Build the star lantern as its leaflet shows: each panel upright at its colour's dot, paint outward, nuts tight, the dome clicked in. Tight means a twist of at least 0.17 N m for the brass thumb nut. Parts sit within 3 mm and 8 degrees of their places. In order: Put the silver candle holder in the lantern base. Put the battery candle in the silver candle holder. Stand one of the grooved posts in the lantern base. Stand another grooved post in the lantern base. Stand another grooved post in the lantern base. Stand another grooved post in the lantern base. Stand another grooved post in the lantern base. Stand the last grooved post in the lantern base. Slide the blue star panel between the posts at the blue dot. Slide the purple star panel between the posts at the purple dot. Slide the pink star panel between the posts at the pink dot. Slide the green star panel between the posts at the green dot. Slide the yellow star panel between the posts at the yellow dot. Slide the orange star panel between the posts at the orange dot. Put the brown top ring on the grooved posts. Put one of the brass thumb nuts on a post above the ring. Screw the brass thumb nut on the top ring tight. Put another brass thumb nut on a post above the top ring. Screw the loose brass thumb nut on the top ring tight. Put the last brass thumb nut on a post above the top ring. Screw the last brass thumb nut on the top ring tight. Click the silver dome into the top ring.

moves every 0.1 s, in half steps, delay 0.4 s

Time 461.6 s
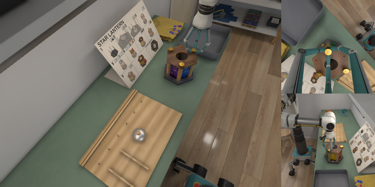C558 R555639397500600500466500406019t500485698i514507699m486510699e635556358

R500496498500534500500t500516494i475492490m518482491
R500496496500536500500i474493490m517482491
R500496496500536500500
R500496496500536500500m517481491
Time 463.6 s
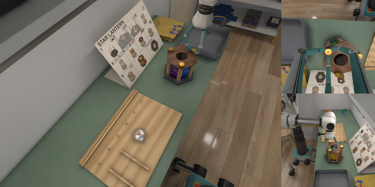C558 R555639397500600500414500450018t500485698i514507699m486509698e635556358

hold
hold
hold
hold
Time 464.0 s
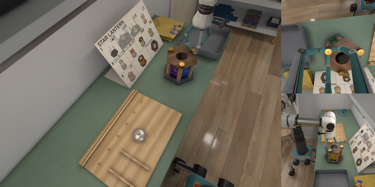C558 R555639397500600499407500463019t500485698i514508699m486508698e635556358

Rt500508498i486498496m508490496
Rt500499500i500500501m500500501
Ri501500500m499500500
Rt500499500i500501500m498500500
Rt500498500i500502499m498500499
R500496496t500497500i501502500m498501500
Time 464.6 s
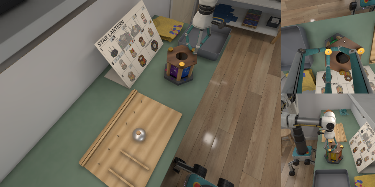C558 R555639397500600500406500465020t500485698i515508699m486509698e635556358

Ri501502499m498501500
hold
Rt500498500i502501500m498501500
Rt500497501i502501501
Ri502501501m498501501
hold
R500490496t500499500
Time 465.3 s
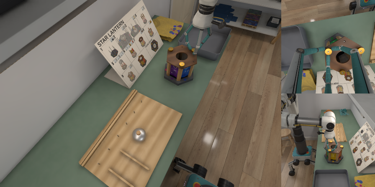C558 R555638397500600500406500466029t500480698i518511698m482511699e635556358

R498478496
R493466487500494500500
R483458472500486500500
R463462448500474500500
R443476420500458500500
R424488394500446500500
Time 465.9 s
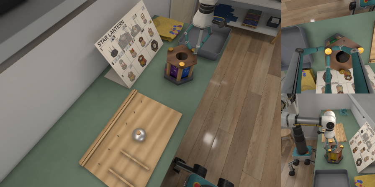C558 R555637397500600500406500466034t500477699i520511699m480512700e635555358

R411494377500436500500
R404496368500432500500
R400496366500428500500
R400496364500428500500e398576514
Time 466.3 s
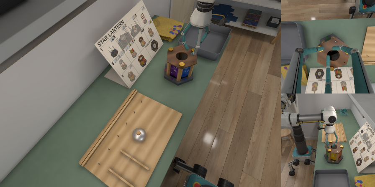C558 R548632388500600500413500451034t500477699i520511699m480512700e634559359

R400496364500428500500e392546516
R400496364500428500500e390518518
R400496364500428500500e382504515
R402498364498428500500e380490513
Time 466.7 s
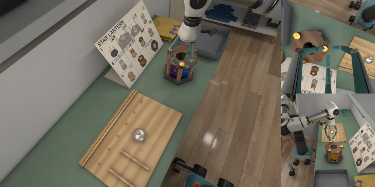C558 R533632368499600500437500422034t500477699i520511699m480512700e622575361

R402498364498428500500e373486506
R402498364498428500500e365480499
R402496364500428500500e362478493
R402496364500428502500e361470485
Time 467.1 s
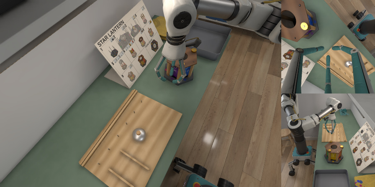C558 R517632346500600500473500404034t500477699i520511699m480512700e603582364

R402496364500428502500e360474473
R410504373500434502500e371486464
R420516388500442502500
R440542414500454502500
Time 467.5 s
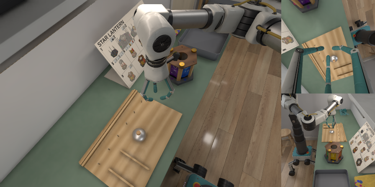C558 R501632324501600500514500401034t500477699i520511699m480512700e580579364

R460574440498468500500
R477600466498482500500
R490614483
R497604492
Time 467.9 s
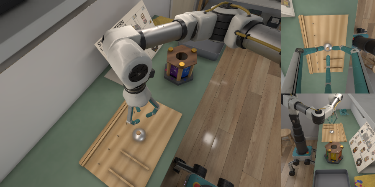C558 R486633304500600500549500413034t500477699i520511699m480512700e557576358

R500580496
R502550496
hold
hold
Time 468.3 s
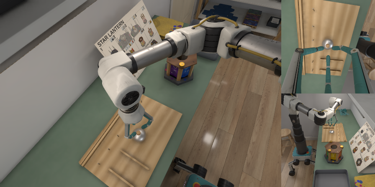C558 R482649298501600500558499419034t500477699i520511699m480512700e551583353

hold
hold
R500498498
hold
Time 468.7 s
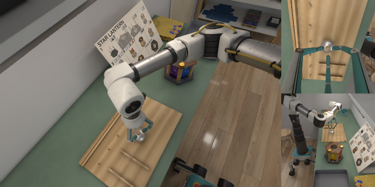C558 R482658298501600499558499419034t500477699i520511699m480512700e552588352

hold
R498512500
R498524500
R498536500
R500538498
R500528498
hold
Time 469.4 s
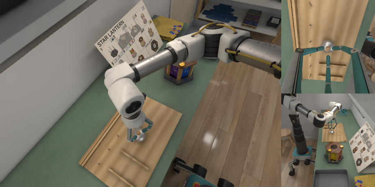C558 R482659298500600499558499419034t500477699i520511699m480512700e552588352

hold
hold
hold
Rt500505500i496498500m505497500
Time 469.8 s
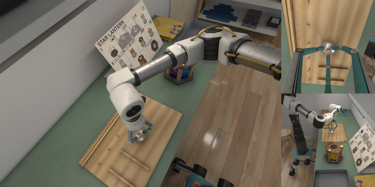C558 R482664298501600499558499419034t500477699i520511699m480512700e553591351

hold
Rt500505500i496498500m505497500
Rt500505500i496497500m505497500
Ri496497500m505497500
Rt500505500i496498500m505497500
Rt500501500i498499500m502498499
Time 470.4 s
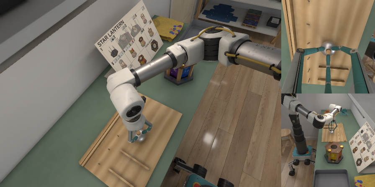C558 R482665298500600499558499419026t500481699i517510699m484510700e553591351

Rt500507498i491495497m510494496
Rt500513495i483490493m517490492
Rt500516493i479488490m521488490
R500490498
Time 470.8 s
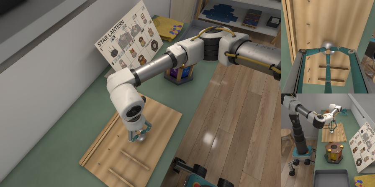C558 R482665298500600499558499419017t500485700i514508700m488507700e553591351

R500478498
R502452500t500514495
R504420502
R514398519
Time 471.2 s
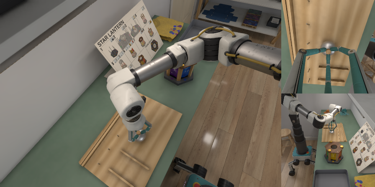C558 R482665298500600499558499419014t500487698i512507699m489507699e553591351

R532392545
R549394573
R565398597
R572402611
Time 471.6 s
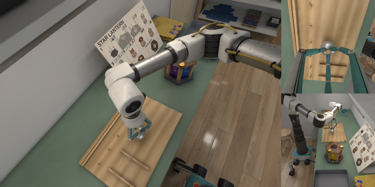C558 R482657299500600499558499419014t500487698i512507699m489507699e553588352

R577408620
R583420624
R584432631
R588450635
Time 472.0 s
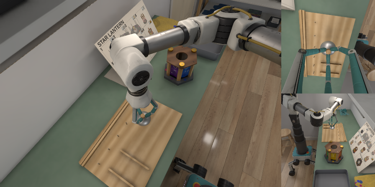C558 R490640311500600500558500419014t500487698i512507699m489507699e561580359

R589468637
R591484639
R593492641
R593496643502500500500
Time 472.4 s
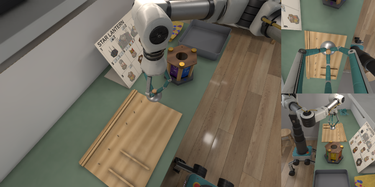C558 R503627332500600499558500419014t500487698i512507699m489507699e581571365

R593500643
R591500639
R588500635
R579502618
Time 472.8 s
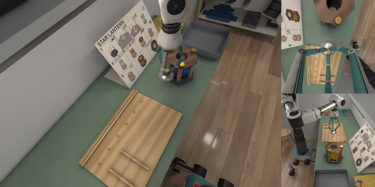C558 R517625356500600499558499419014t500487698i512507699m489507699e602566367

R563508594
R544518564
R525528537
R511528515
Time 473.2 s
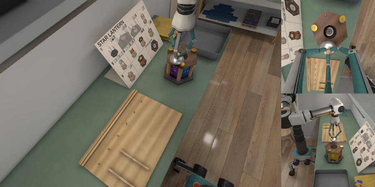C558 R531625379500600499558499419014t500487698i512507699m489507699e617562364

hold
hold
hold
hold
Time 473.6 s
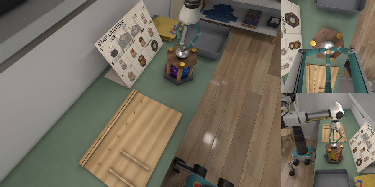C558 R539629390500600499558499419014t500487698i512507699m489507699e623561363

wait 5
R501504494
R501510492
R501512492t500513496i479489491m521488491
R501508494
R500504496
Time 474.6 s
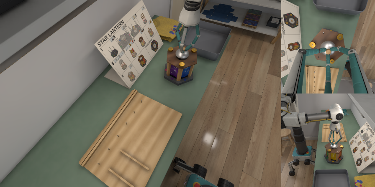C558 R539630391500600500558500419014t500487698i512507699m489507699e623561363

R500504496
R500504496
R500504496
R500502496
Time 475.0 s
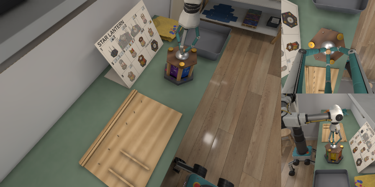C558 R539632390500600500558500419014t500487698i512507699m489507699e623561363

hold
hold
R500504496t500522492i471483485m529483485
R500510496t500524491i468482483m532482483
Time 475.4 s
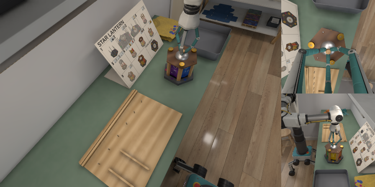C558 R539633390500600500558500419014t500486698i512507699m489506699e624561363

R500514496t500525490i467481483m533481483
R500518496
R500522496
R500526496
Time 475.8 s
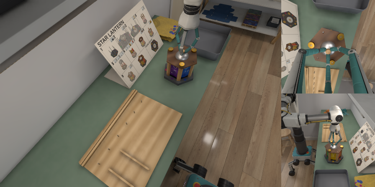C558 R539634390500600500558500419014t500486698i512507699m489506699e623562363

R500526496
R500528498
Rt500526489i468482484
hold
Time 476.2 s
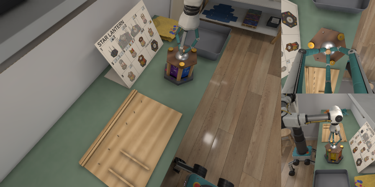C558 R539634390500600500558500419013t500487698i512507698m490506698e623562363

hold
hold
R502520498
R502514498
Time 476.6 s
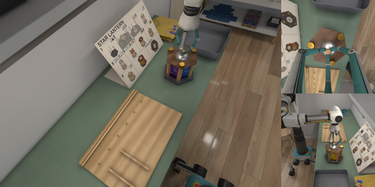C558 R539634390500600500558501418013t500486698i512506698m490506698e623562363

R502506498
R502498496
R502494496
R502492496
hold
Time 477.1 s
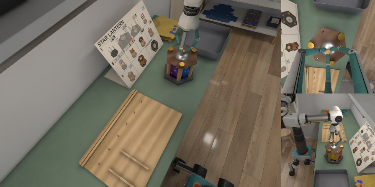C558 R538635390500600500558500419013t500486698i513506698m490506698e623562363

hold
hold
hold
R500494496
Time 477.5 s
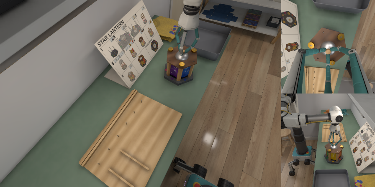C558 R539634390500600500558500419013t500486698i512507698m490506698e623562363

R500492496
hold
hold
R500496496m533481482
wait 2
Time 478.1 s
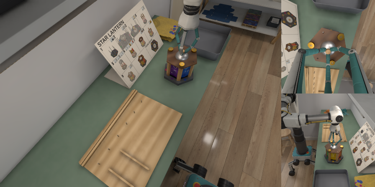C558 R539634390500600500558500419013t500486698i512506698m490506699e623562363

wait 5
Rt500524491i470482485m532482483
Rt500512496i485491494m516491493
R500494496t500499500i500500501m500500501
R502492496i501501500m499500500
Rt500499500m499501500
Rt500499500i501501499m499501499
Rt500498500i502501500m498502500
Rt500490500i507504500m491505500
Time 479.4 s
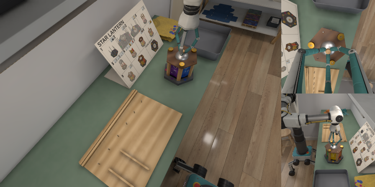C558 R539634390500600500558500419016t500485698i513507699m489507699e623562363

Rt500490501i507504501m491505501
Rt500495501i506504501m493504500
Rt500499501
hold
